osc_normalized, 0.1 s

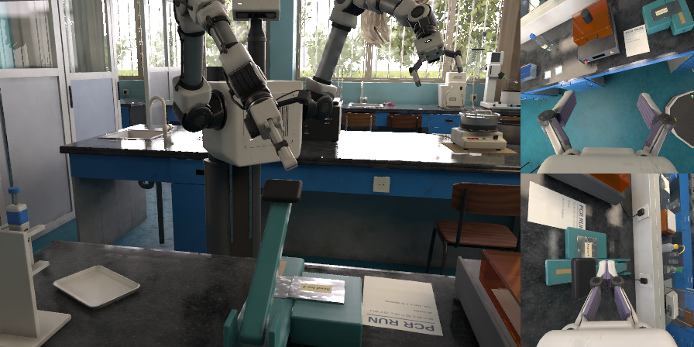R 653 -306 294, 72 0 -69, 57 -57 60, 0. L 596 231 451, 59 -34 -73, -76 -55 -36, 96. Camera 1352 -832 484, -81 53 -24, 55 84 0

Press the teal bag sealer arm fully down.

[-0.027, -0.011, -0.040, -0.033, -0.012, -0.010, 1.00, 0.002, -0.003, 0.000, 0.000, 0.000, 0.000, -1.00]
